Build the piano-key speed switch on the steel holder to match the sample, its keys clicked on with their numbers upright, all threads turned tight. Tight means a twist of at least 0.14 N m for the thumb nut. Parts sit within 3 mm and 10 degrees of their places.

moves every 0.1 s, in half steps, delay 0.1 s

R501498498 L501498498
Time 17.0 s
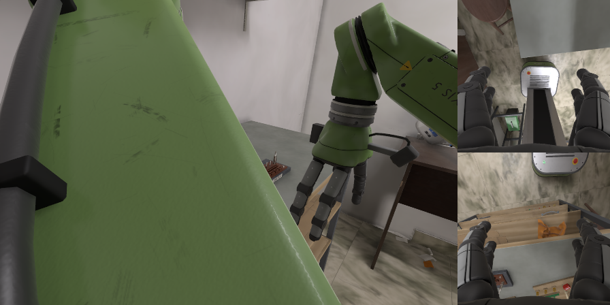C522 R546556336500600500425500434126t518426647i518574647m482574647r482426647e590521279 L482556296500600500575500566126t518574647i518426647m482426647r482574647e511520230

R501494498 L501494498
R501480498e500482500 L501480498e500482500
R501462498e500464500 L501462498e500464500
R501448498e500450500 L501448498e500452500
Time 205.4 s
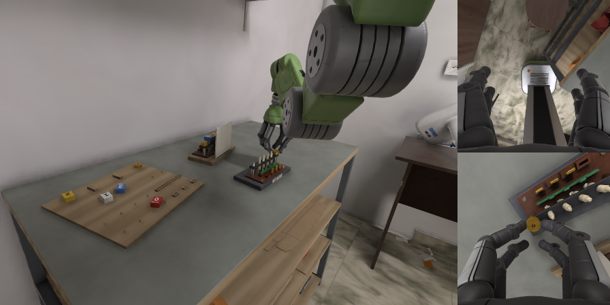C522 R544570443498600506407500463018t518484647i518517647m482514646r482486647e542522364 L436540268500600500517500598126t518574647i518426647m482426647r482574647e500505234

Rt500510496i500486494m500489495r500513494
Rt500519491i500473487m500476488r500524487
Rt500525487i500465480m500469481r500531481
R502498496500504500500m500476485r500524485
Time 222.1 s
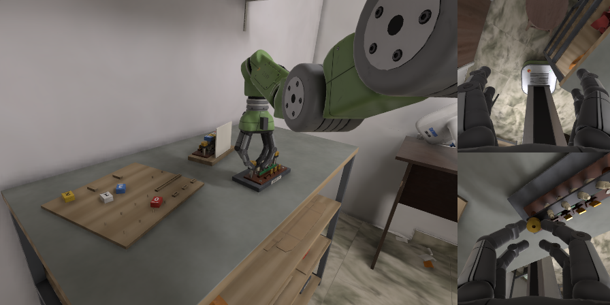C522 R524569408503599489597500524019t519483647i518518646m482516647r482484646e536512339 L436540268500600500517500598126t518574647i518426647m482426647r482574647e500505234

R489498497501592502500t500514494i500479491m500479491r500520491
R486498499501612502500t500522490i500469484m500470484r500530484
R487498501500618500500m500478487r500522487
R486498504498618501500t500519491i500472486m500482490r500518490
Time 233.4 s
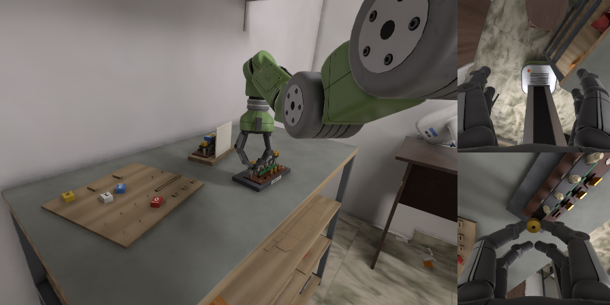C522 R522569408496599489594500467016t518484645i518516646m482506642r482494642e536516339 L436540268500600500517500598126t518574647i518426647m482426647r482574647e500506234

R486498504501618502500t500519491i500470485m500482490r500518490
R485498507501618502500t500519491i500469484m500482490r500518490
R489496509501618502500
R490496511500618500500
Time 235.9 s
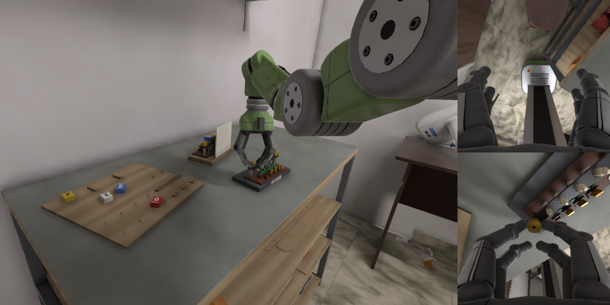C522 R524569408504599488595500530021t519483646i518519646m482511643r482488643e536513339 L436540268500600500517500598126t518574647i518426647m482426647r482574647e500506234

R502498496500496500500
hold
Rt500499500
Rt499501501i500497500m500505504r500495504
R502500499501504502500t499502500i500494498m500502502r500498502
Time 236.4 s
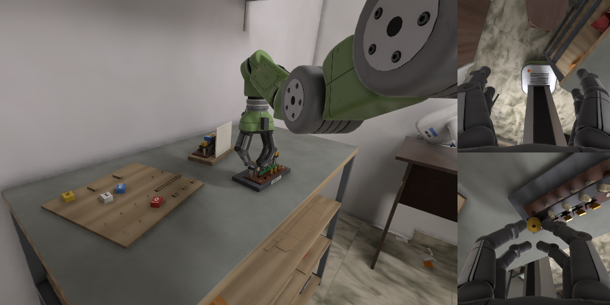C522 R524569408504599489594500535021t519482646i518519647m482512644r482488644e536512339 L436540268500600500517500598126t518574647i518426647m482426647r482574647e500506234

R501500497501508502500t500511496i500482493m500489496r500511496
R501498497500510500500t500519491i500471486m500475487r500525487
R499498498500516500500t500520490i500470484m500475486r500525486
R493498497500552500500t500521490i500469485m500481490r500519490e501500502 Le500502500
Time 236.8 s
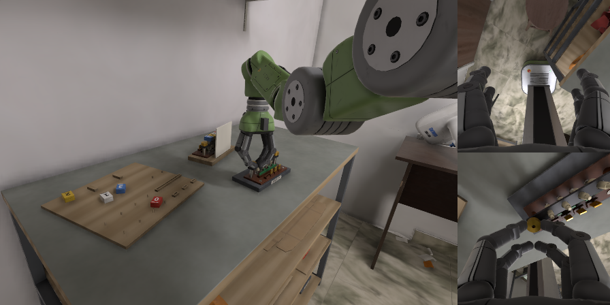C522 R524569408504599489596500529015t519485645i518516646m482505641r482495641e536513339 L436540268500600500517500598126t518574647i518426647m482426647r482574647e500506234

R487496498500590500500i500470485m500481490
R486496499500612500500
R485498502501618502500
R487498506501618502500
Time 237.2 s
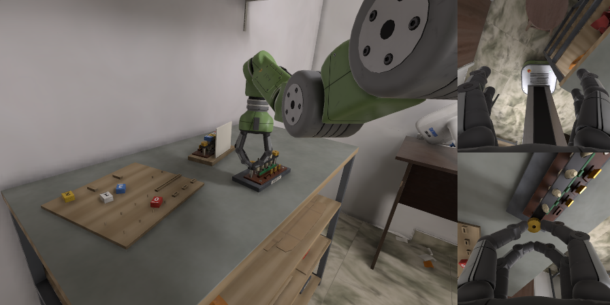C522 R522569408496599489594500466014t518486645i518516646m482505642r482495642e537516339 L436540268500600500517500598126t518574647i518426647m482426647r482574647e500506234

R489496509500616500500t500518492i500471486m500483491r500517491
R490498511500618500500
R493498511500618500500i500472487m500484492r500516492
R497498514501618502500t500516492i500473487m500485492r500515492
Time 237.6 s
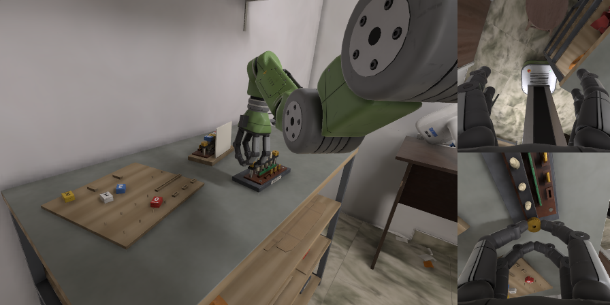C522 R519569410489599495538500408014t518486645i518516646m482505642r482495642e537522338 L436540268500600500517500598126t518574647i518426647m482426647r482574647e500506234

R499498514501610502500t500516493i500475488m500486493r500514493
R498498508500572500500t500515494i500476489m500488494r500512494
R499498503500530500500t500514494i500477490
Ri500478490m500489495r500511495
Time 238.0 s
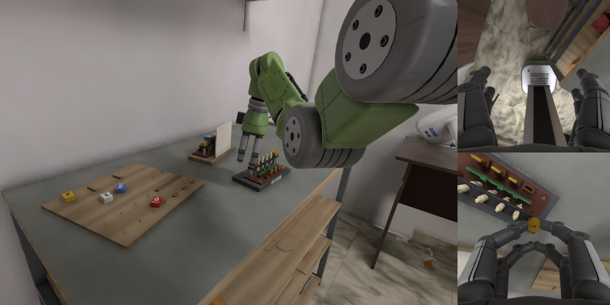C522 R519569413488599503476500403015t518485646i518516646m482505642r482494642e537526337 L436540268500600500517500598126t518574647i518426647m482426647r482574647e500506234

Rt500513495i500479492m500491496r500510496
R499498498t500510496i500485494m500493497r500507497
R499498498500494500500t500503499i500495499m500497499r500503499
R498498497500484500500t500499500i500501500m500500499r500500499
R499498491500446500500t500499500i500501500m500501500r500499500
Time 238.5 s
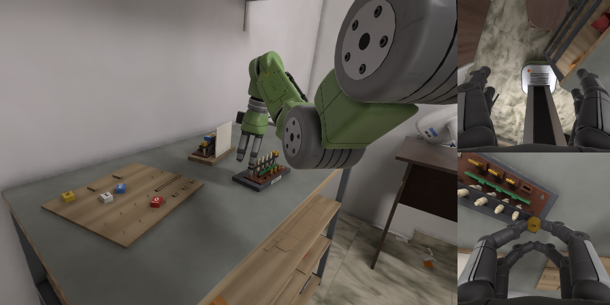C522 R519569413488599503479500402017t519484646i518517647m482506643r482493643e537525337 L436540268500600500517500598126t518574647i518426647m482426647r482574647e500506234

R501500486502406499500t500498500i500501500m500502500r500498500
R504500484502384499500t500498500i500502500m500502500r500498500
R508498481500380500500t500498500i500501499m500502500r500498500
R511498484500380500500t500499500
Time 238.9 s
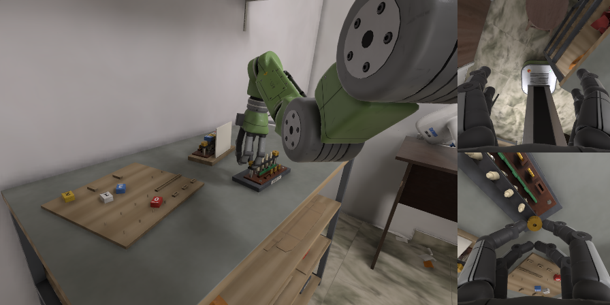C522 R519569410489599495541500409022t519482646i518520647m482508643r482491643e537521338 L436541268500600500517500598126t518574647i518426647m482426647r482574647e500506234

R515498486500380500500
R517498490500380500500
R516498492500380500500m500502500r500497500
R516498495502380499500t500499500m500507502r500493502
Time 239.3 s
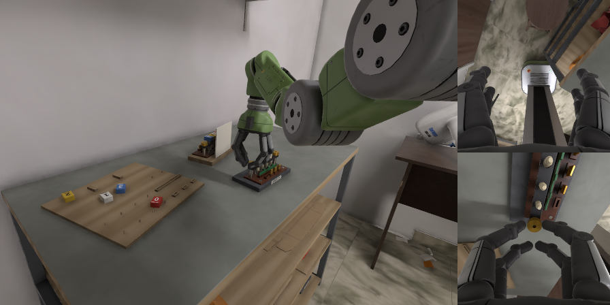C522 R522569408496599488596500471023t519481646i518520646m482509643r482490643e536515339 L436540268500600500517500598126t518574647i518426647m482426647r482574647e500506234

R517498497502388499500i500500501m500509503r500492503
R512498497500428500500m500508503r500493503
R506498499m500505502r500495502
R503498501500496500500t500499500m500503501
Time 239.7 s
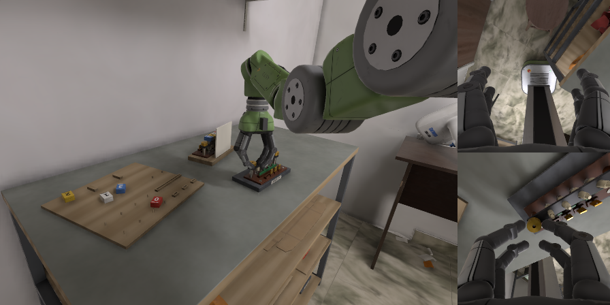C522 R524569408504599489594500534024t519480646i518520647m482518646r482482646e536512339 L436540268500600500517500598126t518574647i518426647m482426647r482574647e500506234

hold
Rt500502500i500497500m500498500r500502500
R501498497500504500500t500504500i500495500m500496500r500504500
R501498497500508500500i500495500
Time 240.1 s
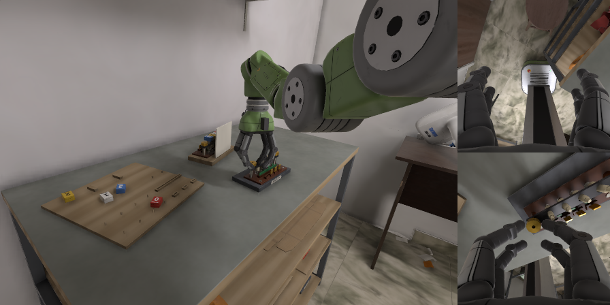C522 R524569408504599489594500534021t519482646i518518647m482518646r482482646e536512339 L436540268500600500517500598126t518574647i518426647m482426647r482574647e500506234

R501498497501508502500t500501500i500496499
R501498497501516502500t500509497i500485494m500487495r500513495
R493498497500552500500t500517492i500474487m500476488r500524488
R489498497500592500500t500522489i500469483m500472484r500528484
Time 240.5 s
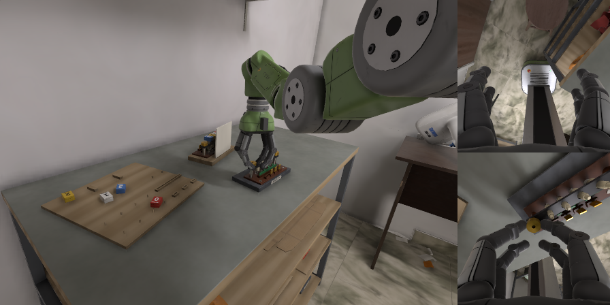C522 R524569408502599489597500524016t519483646i518516646m482510644r482490644e536513339 L436540268500600500517500598126t518574647i518426647m482426647r482574647e500506234

R486498499500612500500t500519491i500471485m500482490r500518490
R485496502500618500500t500519492r500517492
R487496506500618500500i500471486m500483492
R488498507501618502500
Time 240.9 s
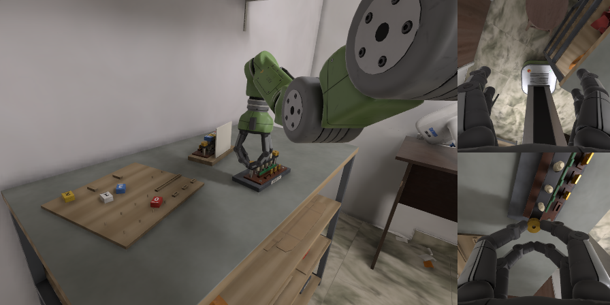C522 R521569409493599490579500439014t519485646i518516646m482505642r482495642e537518339 L436540268500600500517500598126t518574647i518426647m482426647r482574647e500506234

R490498511501618502500t500517492i500473487m500485492r500515492
R493498511500618500500t500514494i500476489m500488494r500512494
R497498514500618500500t500511495i500480491m500492496r500508496
R497498514500610500500t500510496i500482493m500494497r500506497
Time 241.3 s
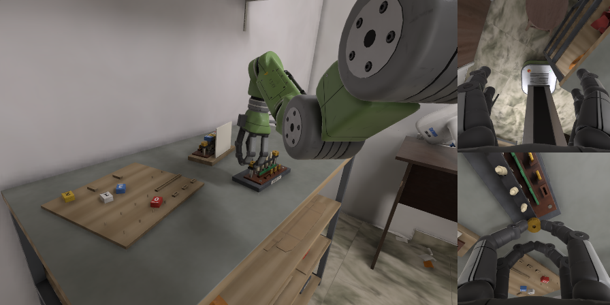C522 R519569411488599498518500402015t519485646i518516646m482506643r482495643e537524338 L436540268500600500517500598126t518574647i518426647m482426647r482574647e500506234

R498498508500570500500t500509497i500484494m500495498r500504498
R499498503501528502500t500508497m500496498
Ri500485495r500504499
Rt499508497i500486495m500497499r500503499
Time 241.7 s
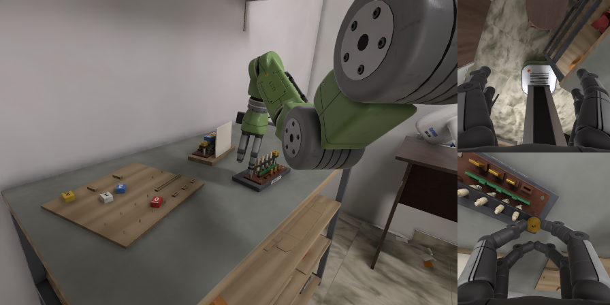C522 R519569413488599503475500403016t519485646i518516647m482506643r482494643e537526337 L436540268500600500517500598126t518574647i518426647m482426647r482574647e500506234

Rt499506498i500490496m500498499r500502499
R497498499500494500500t500502500i500496499m500499500r500501500
R498498497500484500500t500499500i500501500m500501500r500500499
R499498491500446500500t500499500m500501500r500499500
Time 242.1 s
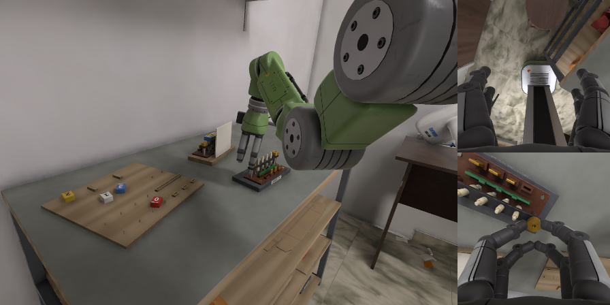C522 R519569413488599503479500402018t519484647i518517647m482507643r482493643e537526337 L436540268500600500517500598126t518574647i518426647m482426647r482574647e500506234

R501500486502406499500t500498500i500501500m500502500r500498500
R504500484502384499500t500497500i500502500m500502500r500497500
R509498483500380500500t500497500i500502500m500503500r500497500
R511498484500380500500t500499500i500502499
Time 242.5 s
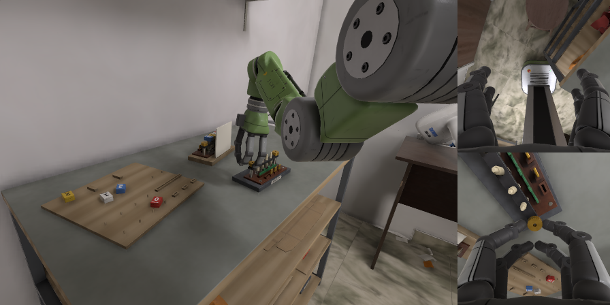C522 R519569410489599494551500414024t519481647i518520647m482509643r482491643e537521339 L436540268500600500517500598126t518574647i518426647m482426647r482574647e500506234

R513498487500380500500i500501499m500504500r500497500
R516500488502380499500t500499500i500500499m500507502r500493502
R516498492502382499500t500499500i500499500m500508503r500492503
R517498494500382500500r500493502
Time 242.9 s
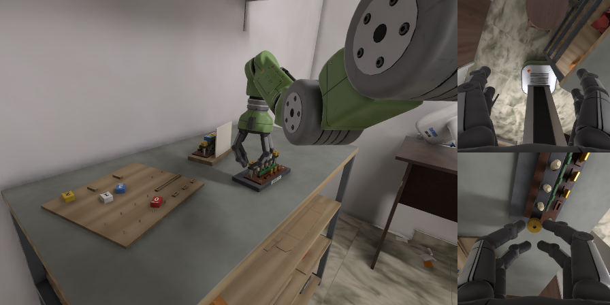C522 R523569408499599489600500492025t519480647i518521646m482517646r482483645e536516339 L436540268500600500517500598126t518574647i518426647m482426647r482574647e500506234

R516496500500388500500m500504501r500495501
R511498498500426500500r500497501
R506498499m500502500
hold
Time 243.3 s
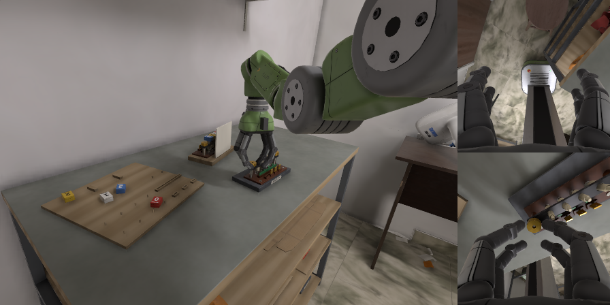C522 R524569408504599489594500535024t519480647i518520646m482520646r482480646e536512339 L436540268500600500517500598126t518574647i518426647m482426647r482574647e500506234

hold
R501500497500504500500t500503500i500498500m500498500r500502500
R501498497500506500500t500505500i500495500m500496500r500505500
R501498497500508500500
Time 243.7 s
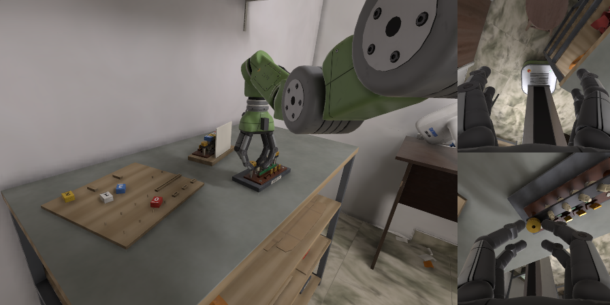C522 R524569408504599489595500532021t519482647i518519647m482519646r482481647e536513339 L436540268500600500517500598126t518574647i518426647m482426647r482574647e500506234

R501498497500516500500t500501500i500499500m500499500r500501500
R495498496500552500500t500506497i500491496m500492497r500508496
R489498497500592500500t500513495i500482493m500484494r500516493
R486498499500614500500t500517492i500475488m500478490r500522489
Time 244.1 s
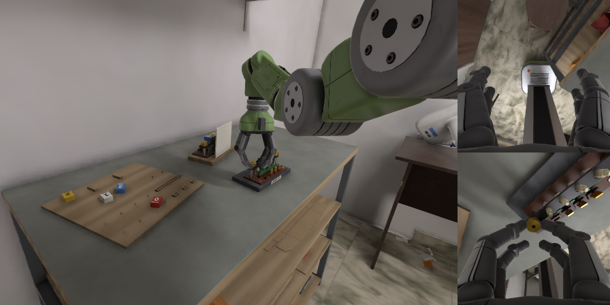C522 R523569408499599488599500487016t519485646i518516646m482507643r482493642e536515339 L436540268500600500517500598126t518574647i518426647m482426647r482574647e500506234

R485498502500618500500t500518491i500473487m500481490r500519490
R487498506501618502500t500519491i500472486m500484491r500516492
R489498509501618502500t500518492m500485492r500515493
R492496510500618500500
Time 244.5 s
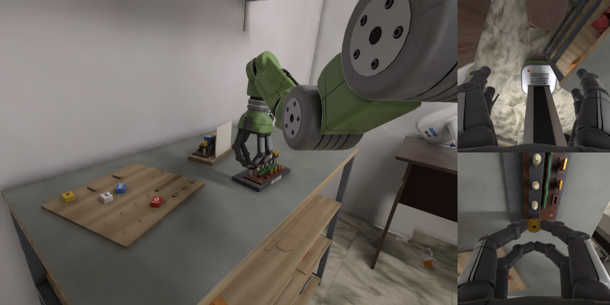C522 R520569409490599493556500417015t519486645i518516646m482506642r482495642e537521339 L436540268500600500517500598126t518574647i518426647m482426647r482574647e500506234

R493498511500616500500t500517492i500473487m500486493r500514493
R497498514500618500500t500516492i500475487m500487493r500513493
R498498513500610500500t500515493i500476489m500489494r500511494
R501498509500572500500t500514494i500478490m500490495r500510495
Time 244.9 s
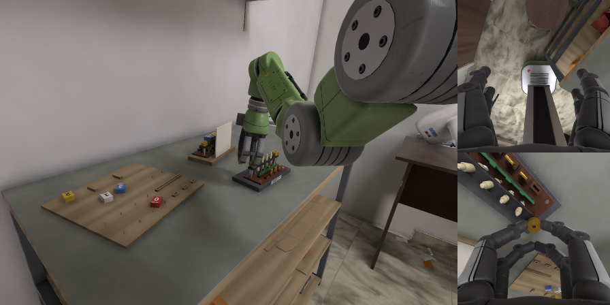C522 R519569413488599502481500402015t519485646i518516646m482506642r482495642e537526337 L436540268500600500517500598126t518574647i518426647m482426647r482574647e500506234

Rr500509495
hold
Rm500490495r500509496
Rt500510496i500483493m500493497r500507497
R499498498500496500500t500504499i500494498m500498499r500502499
R498498497500486500500t500499500i500501500m500501500r500499500
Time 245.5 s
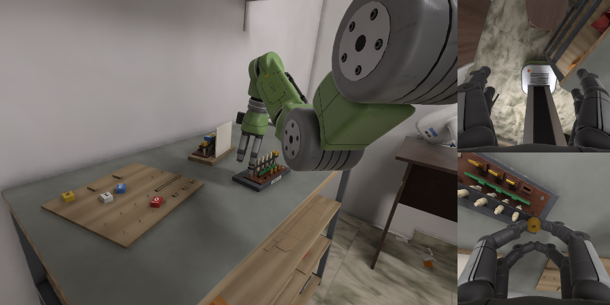C522 R519569413488599503476500403016t519485646i518516646m482507642r482495642e537527337 L436540268500600500517500598126t518574647i518426647m482426647r482574647e500506234

R499498491500446500500t500499500i500501500m500501500
R501498486500406500500t500498500i500501500m500502500r500498500
R506498482500384500500t500498500i500501500m500502500r500498500
R508498481500380500500i500501500r500498500
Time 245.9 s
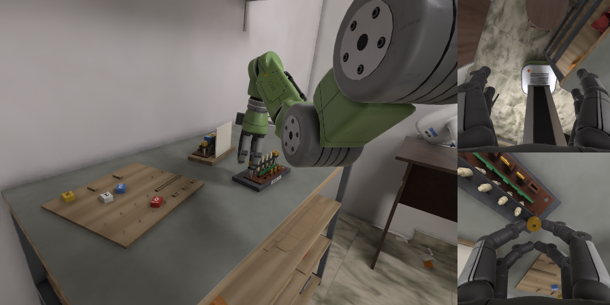C522 R519569411489599497521500402021t519483646i518519646m482509643r482493642e537523338 L436540268500600500517500598126t518574647i518426647m482426647r482574647e500506234

R511498484501380502500
R514498485501380502500
R517498490500380500500
R516498492502380499500m500505502r500495502
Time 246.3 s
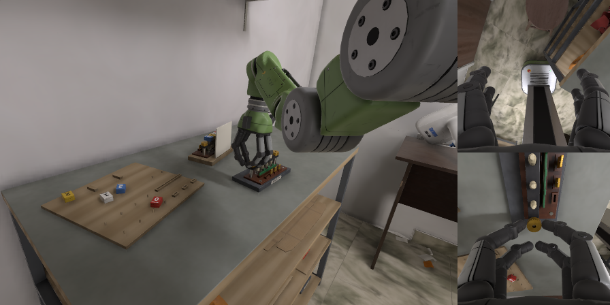C522 R522569408495599489592500461023t519481646i518520646m482510643r482491642e537517339 L436540268500600500517500598126t518574647i518426647m482426647r482574647e500506234

R516498495500380500500t500499500m500507503r500492503
R515498498500388500500m500508503r500491503
R512498500500428500500t500499500m500506502r500493502
R506498499500472500500m500504501r500495502
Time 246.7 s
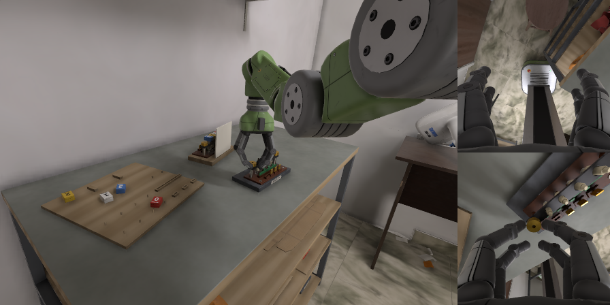C522 R524569408504599489595500532024t519480646i518520646m482517646r482483645e536513339 L436540268500600500517500598126t518574647i518426647m482426647r482574647e500506234

Rt500499500m500503501
hold
Rt500502500i500498500m500498500r500502500
R501498497500504500500t500504500i500495500m500495500r500505500
R499498498501506502500t500504500
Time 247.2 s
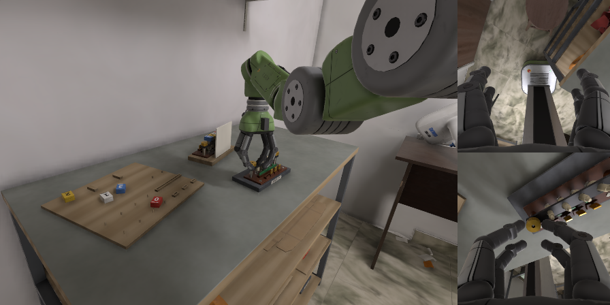C522 R525569408504599488594500534023t519481646i518519646m482519646r482481646e536513339 L436540268500600500517500598126t518574647i518426647m482426647r482574647e500506234

R499498498501508502500i500496499m500496499r500504499
R499498498500516500500t500510496i500485494m500486494r500514494
R493498497500552500500t500518492i500473487m500476488r500525488
R489498497502592499500t500520490i500470484m500474486r500526486e502512499
